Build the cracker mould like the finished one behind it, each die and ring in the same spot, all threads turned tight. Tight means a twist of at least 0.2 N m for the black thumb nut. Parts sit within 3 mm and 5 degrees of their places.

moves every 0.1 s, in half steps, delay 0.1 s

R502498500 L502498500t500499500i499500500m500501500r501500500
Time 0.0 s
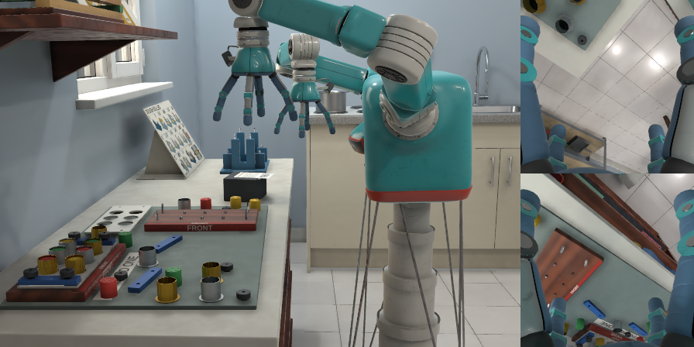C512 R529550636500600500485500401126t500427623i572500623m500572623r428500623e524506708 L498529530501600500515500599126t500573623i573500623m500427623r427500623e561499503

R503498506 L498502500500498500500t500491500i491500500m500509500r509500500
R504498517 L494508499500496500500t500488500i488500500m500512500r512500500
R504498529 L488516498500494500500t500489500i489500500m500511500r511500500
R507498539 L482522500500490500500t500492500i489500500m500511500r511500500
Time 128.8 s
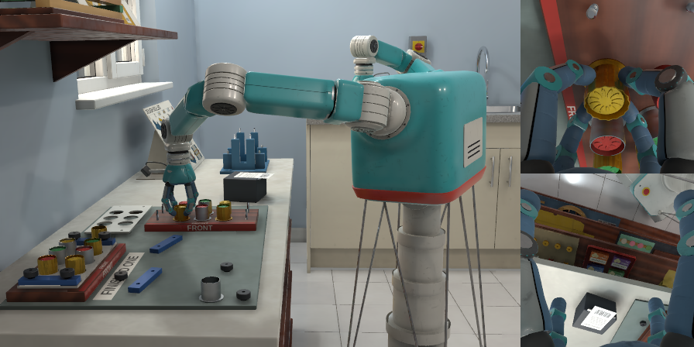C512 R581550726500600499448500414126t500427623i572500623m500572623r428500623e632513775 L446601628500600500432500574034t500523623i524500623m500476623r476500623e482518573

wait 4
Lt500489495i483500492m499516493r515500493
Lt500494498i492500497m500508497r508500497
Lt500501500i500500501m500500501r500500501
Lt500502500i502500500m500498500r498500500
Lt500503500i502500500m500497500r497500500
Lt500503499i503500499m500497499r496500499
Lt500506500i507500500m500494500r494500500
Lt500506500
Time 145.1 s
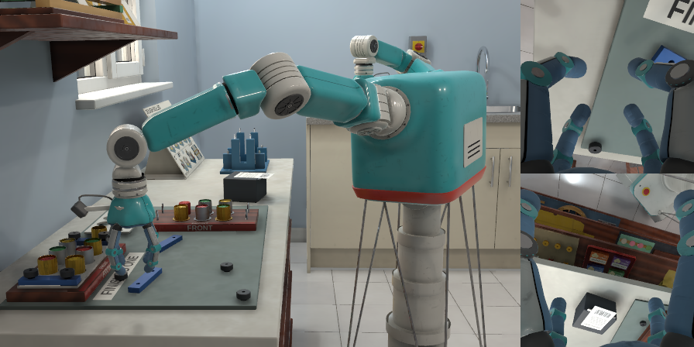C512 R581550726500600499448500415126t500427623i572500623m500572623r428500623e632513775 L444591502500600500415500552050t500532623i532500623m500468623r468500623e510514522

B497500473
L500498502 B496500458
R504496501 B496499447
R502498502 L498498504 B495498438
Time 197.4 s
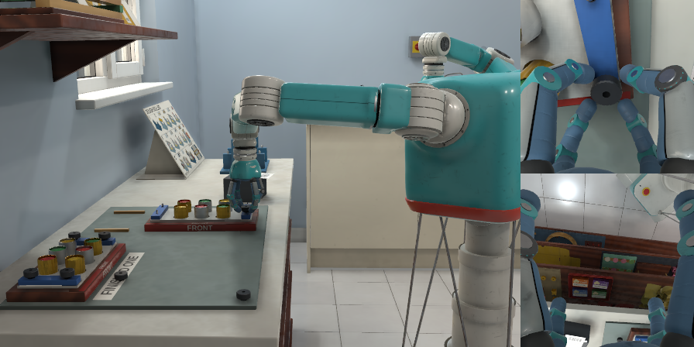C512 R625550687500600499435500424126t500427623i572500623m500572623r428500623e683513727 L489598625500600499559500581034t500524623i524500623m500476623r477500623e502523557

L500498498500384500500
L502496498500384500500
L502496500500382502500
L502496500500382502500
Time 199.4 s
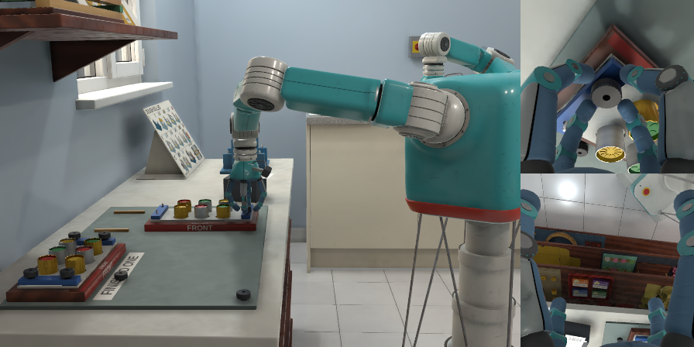C512 R625550687500600499435500424126t500427623i572500623m500572623r428500623e683513727 L489598624500600499490499400034t500524623i524500623m500476623r477500623e504515560

L502496500t500496500i496500500m500504500r503500500
L502496500502504500500t500495500i495500500m500505500r504500500
L502496500502508500500t500495500i495500500
L500498498500516500500t500495500i495500500m500505500r504500500
L500498498498530500500t500499500i499500500m500501500r501500500
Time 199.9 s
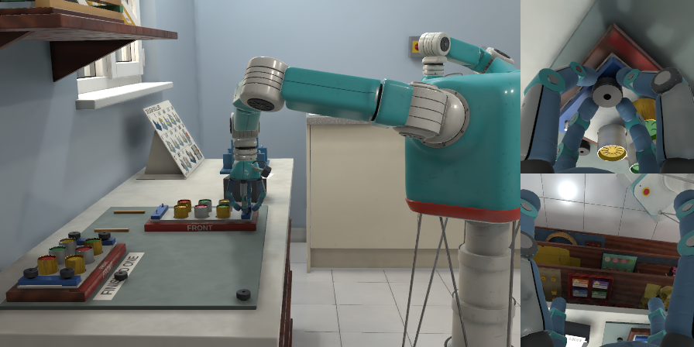C512 R625550687500600499435500424126t500427623i572500623m500572623r428500623e683513727 L489598625500600500486500401025t500519623i519500623m500480623r480500623e504516560

L500498498500564500500t500494497i491500496m500510496r509500496
L502498498500598500500t500489493i483500490m500518490r517500491
L502498498500616500500t500487493i481500489m500520489r518500490
L502496498500618500500i482500490m500520489r519500490e499506496
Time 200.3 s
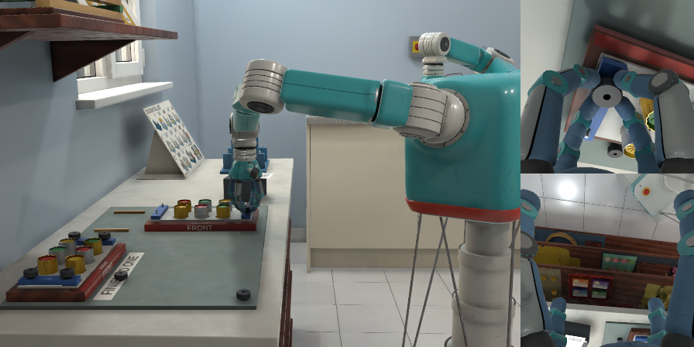C512 R625550687500600499435500424126t500427623i572500623m500572623r428500623e683513727 L489598625500600500437500423021t500516622i517500622m500482622r482500622e503518559

L502496498500620500500t500484491i477500486m500525485r524500486
L502496498500620500500t500480488i473500482m500529481r528500482
L502496498500620500500t500479487i471500480m500531479r530500480
L502494498500620500500m500530479
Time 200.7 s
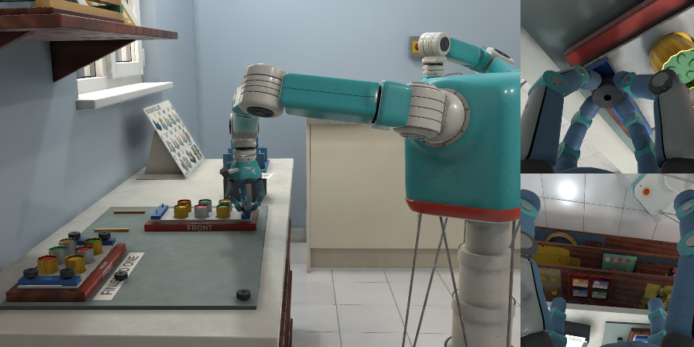C512 R625550688500600499435500424126t500427623i572500623m500572623r428500623e684513727 L489599625500600500400500500020t500516622i516500622m500483622r482500622e503520559

L502494498500620500500
L502496496500620500500e500500500
L504496497500620500500t500480487i472500481m500529480r528500481
L504494497500620500500
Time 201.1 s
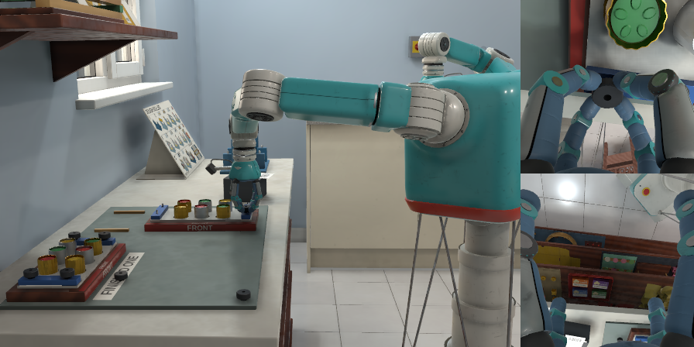C512 R625550687500600499435500424126t500427623i572500623m500572623r428500623e683513727 L489599625500600500437500578020t500516622i516500622m500483622r483500622e503521558

L502494496500620500500
L502496496500620500500
L502496496500620500500
L503494494500620500500r529500480
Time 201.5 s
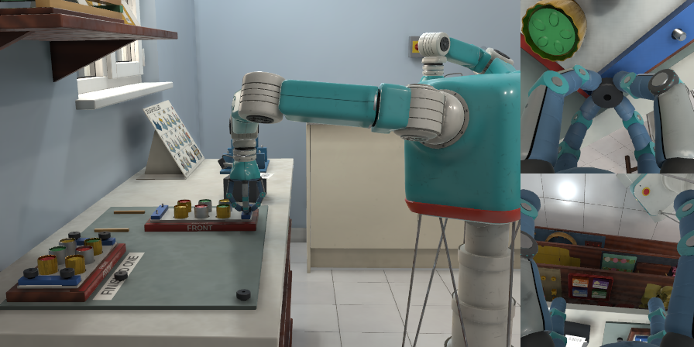C512 R625550688500600499435500424126t500427623i572500623m500572623r428500623e683513727 L489599625500600500520500598020t500516622i516500622m500483622r483500621e502523558

L503494494500618500500
L503496494500620500500t500479487i471500480m500530479e500500498
L502496496500620500500
L501494496500620502500
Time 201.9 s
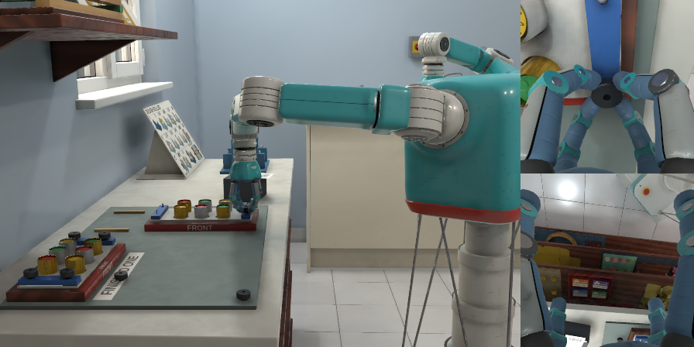C512 R625550688500600499435500424126t500427623i572500623m500572623r428500623e683513727 L489599625500600500589500546020t500516622i516500622m500483622r483500621e502524557

L501494496500618502500
L501496496500620500500
L501496496500620500500
L501496496500620500500
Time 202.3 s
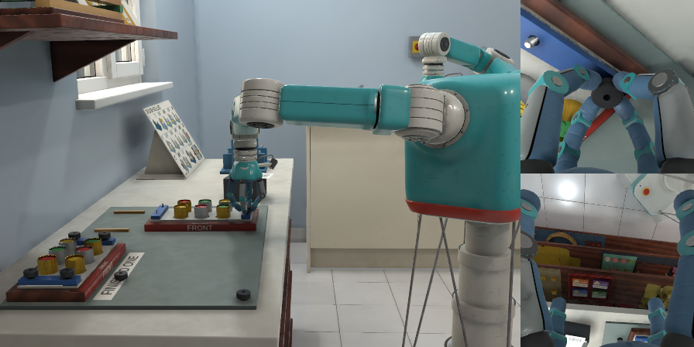C512 R625550688500600499435500424126t500427623i572500623m500572623r428500623e683513727 L489599625500600500592500460020t500516622i516500622m500483622r483500621e502526556

L501496496500618502500e500496502
L500496498500610502500
L500494498500572500500
hold
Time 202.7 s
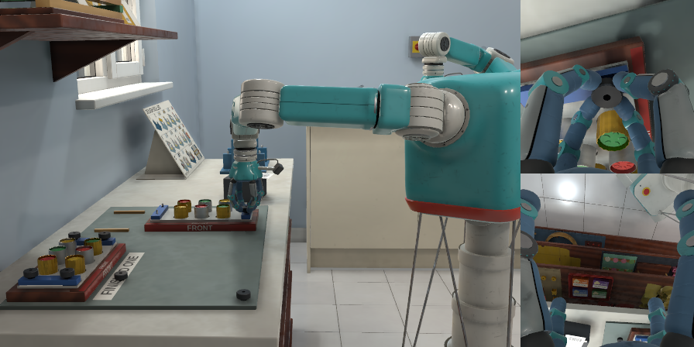C512 R625550687500600500435500424126t500427623i572500623m500572623r428500623e684513727 L489599625500600500531500405020t500516622i516500622m500483622r483500621e502526556

hold
hold
L500496498500496502500t500489495i484500492m500517492r516500492
L500496498500490500500t500501500i499500500m500501500r501500500
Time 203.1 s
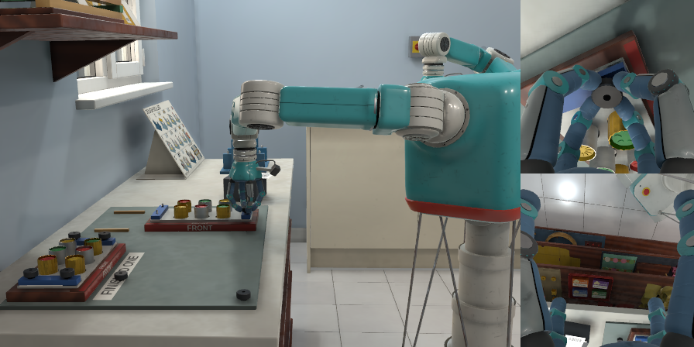C512 R625550688500600499435500424126t500427623i572500623m500572623r428500623e684513727 L489599625500600500530500405020t500516622i516500622m500483622r483500621e502526556

L500496498500474500500t500501500i501500500m500499500r499500500
L500496498500452500500t500502500i502500500m500498500r498500500
L500496498500422500500t500503499i503500499m500497499r497500499
L502496498500396500500
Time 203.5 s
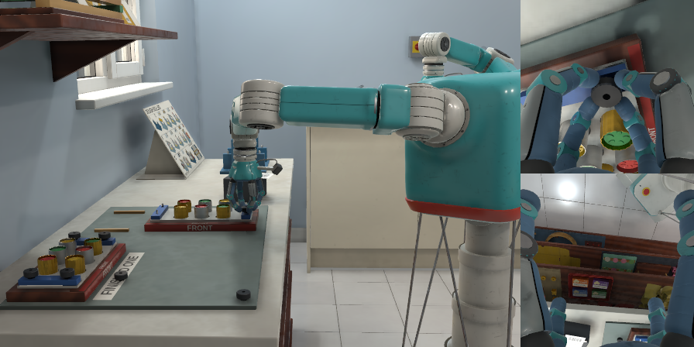C512 R625550687500600499435500424126t500427623i572500623m500572623r428500623e684513727 L489598625500600500554500416025t500518622i519500623m500480623r481500622e502525556

L502496498500386500500t500502500m500498499r498500500
L502496500500382500500m500499500
L500498500500382500500t500502501i502500501m500498501r498500501e499492504
L500498498500382500500
